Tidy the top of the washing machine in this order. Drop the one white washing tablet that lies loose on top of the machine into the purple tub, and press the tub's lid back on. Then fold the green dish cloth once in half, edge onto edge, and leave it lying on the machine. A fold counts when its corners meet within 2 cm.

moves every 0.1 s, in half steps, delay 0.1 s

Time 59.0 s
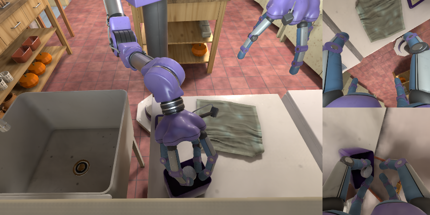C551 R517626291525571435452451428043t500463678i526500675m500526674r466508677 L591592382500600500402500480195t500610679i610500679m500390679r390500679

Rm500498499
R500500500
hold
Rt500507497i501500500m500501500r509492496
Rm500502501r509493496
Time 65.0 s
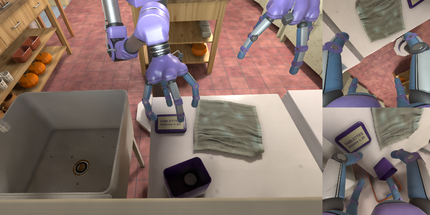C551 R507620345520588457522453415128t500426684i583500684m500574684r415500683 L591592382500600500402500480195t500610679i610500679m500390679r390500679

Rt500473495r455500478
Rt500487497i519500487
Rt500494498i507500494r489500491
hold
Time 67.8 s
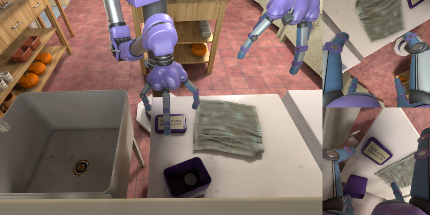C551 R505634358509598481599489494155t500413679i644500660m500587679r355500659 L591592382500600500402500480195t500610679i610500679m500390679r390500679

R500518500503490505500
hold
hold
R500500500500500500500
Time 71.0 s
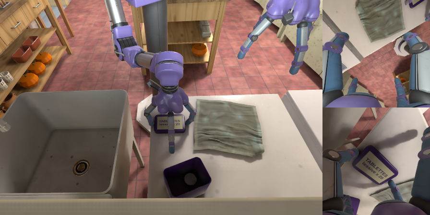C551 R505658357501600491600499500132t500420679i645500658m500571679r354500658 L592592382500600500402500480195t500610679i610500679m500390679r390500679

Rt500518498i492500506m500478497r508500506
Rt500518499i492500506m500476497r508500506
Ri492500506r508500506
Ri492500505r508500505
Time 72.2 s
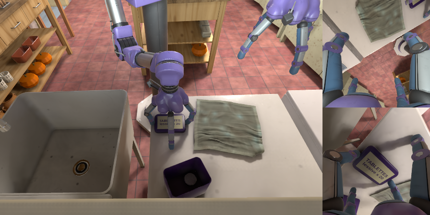C551 R505657358500600492600500500125t500425679i624500673m500570679r381500676 L591592382500600500402500480195t500610679i610500679m500390679r390500679

R500462498499500496500i497500501m501475496r503500501
R500466500501500496500
R500476500501500496500i497500501
R502488500i496500502m500475496
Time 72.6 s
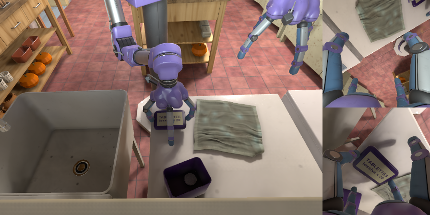C551 R505651357503600492600497499125t500425679i620500675m501570679r384500677 L591592382500600500402500480195t500610679i610500679m500390679r390500679

R500496500
hold
hold
hold
R501490496500498500500
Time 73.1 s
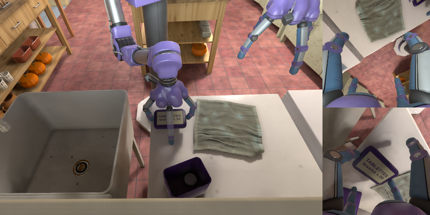C551 R505650357504600492600496499125t500425679i616500677m501570679r384500677 L591592382500600500402500480195t500610679i610500679m500390679r390500679

R501480494498496500500
R501462488494494499500
R501448484490492498500
R501430476486490497500
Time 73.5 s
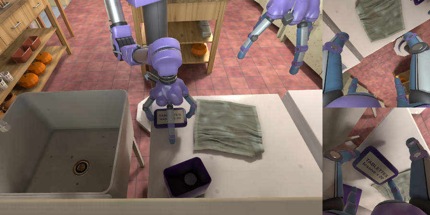C551 R505646356504599490600496502125t500425679i616500677m501570679r384500677 L591592382500600500402500480195t500610679i610500679m500390679r390500679

R504422474484490497500
R503422470484490497500
R503430466486490497500
R504446456486488497500
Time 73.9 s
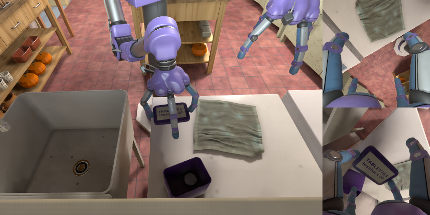C551 R506630350508598480599494510125t500425679i616500677m501570679r384500677 L591592382500600500402500480195t500610679i610500679m500390679r390500679

R506460444486488499500
R505480429485488501500i499500500m498475496
R507494420487488501500
R509502414485488501500
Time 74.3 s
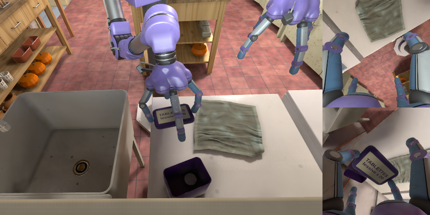C551 R507621339510595472598495519125t500425679i616500677m500570679r384500677 L591592382500600500402500480195t500610679i610500679m500390679r390500679

R509502414486488499500
R509504414484488499500m501475496
R506504415484488500500
R509508424484490500500
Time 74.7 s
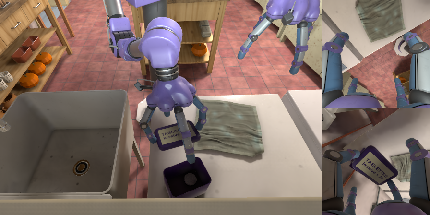C551 R509621320513593465596497528125t500425679i615500677m499570679r384500677 L591592382500600500402500480195t500610679i610500679m500390679r390500679

R508508434486492499500
R510512447490496500500
R509512459
R513516468496500499500
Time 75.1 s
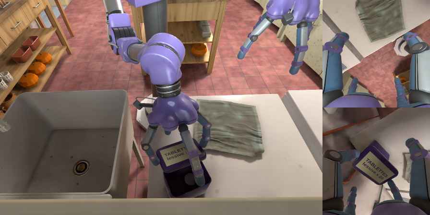C551 R510623306515590459594500534125t500425679i615500677m500570679r384500677 L591592382500600500402500480195t500610679i610500679m500390679r390500679

R511516470
R510516474
R509510477
R507508485
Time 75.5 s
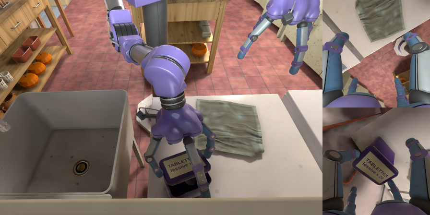C551 R513626299515589458594500534125t500425679i615500677m500570679r384500677 L591592382500600500402500480195t500610679i610500679m500390679r390500679

R503504488
R501504494
hold
hold
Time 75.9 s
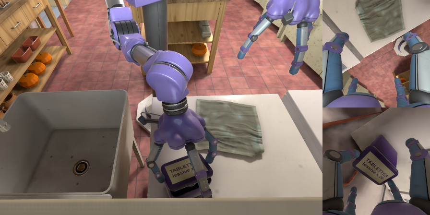C551 R514627297515589458594500534125t500425679i615500677m500570679r384500677 L591592382500600500402500480195t500610679i610500679m500390679r390500679

hold
R500504500t500515498m500479497
R500508500t500513499m501481498
R500512500t500512499m501482498
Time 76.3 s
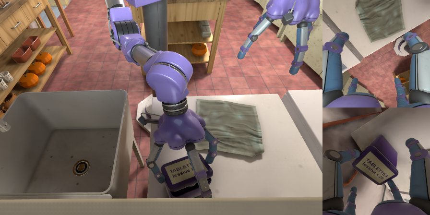C551 R514628297515589457594500534125t500425679i615500677m500570679r384500677 L591592382500600500402500480195t500610679i610500679m500390679r390500679

R500512498m500483498
R503508495t500511499m499484498
R504502493
R504500493m500485498
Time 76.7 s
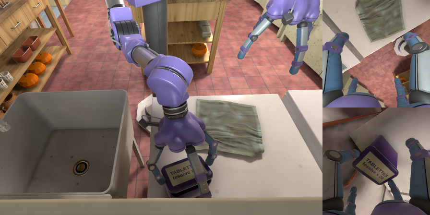C551 R514630296515589457594500534126t500425679i615500677m500570679r384500677 L591592382500600500402500480195t500610679i610500679m500390679r390500679

R502500492t500510499
R501504494
R501508496
R503510497
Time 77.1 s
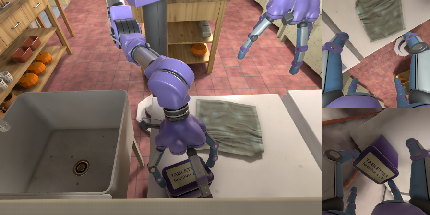C551 R514630295515589458594500534126t500425679i615500677m500570679r384500677 L591592382500600500402500480195t500610679i610500679m500390679r390500679

R503510497
R500512498
R500510498
R500510498
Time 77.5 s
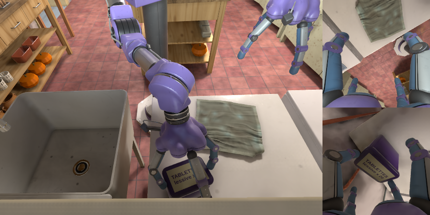C551 R515632294516589457594500534126t500425679i615500677m500570679r384500677 L591592382500600500402500480195t500610679i610500679m500390679r390500679

R500510498
R500510500
R500506500
R500506500
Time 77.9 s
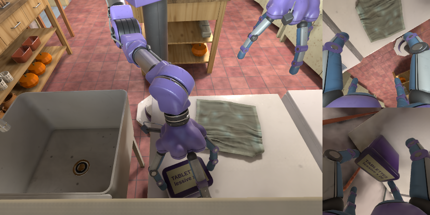C551 R515634294516589457594500534126t500424679i615500677m499570678r384500677 L591592382500600500402500480195t500610679i610500679m500390679r390500679

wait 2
R500508500t500519498i505500498m501474496r496500498
R500510502t500531495i506500497m501458490r495500498
R500514502t500537492i503500498m501451485r497500499
R500516502i499500500r501500500
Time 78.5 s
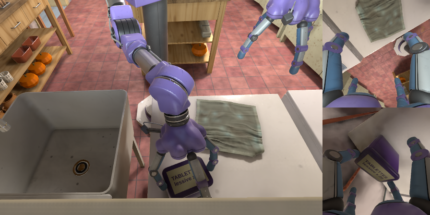C551 R515634294516589457594500534124t500425679i619500675m499569678r380500675 L591592382500600500402500480195t500610679i610500679m500390679r390500679

R500520502i497500501m502451485r503500501
R499522504r503500501
R499524504i498500501r502500501
R499526504
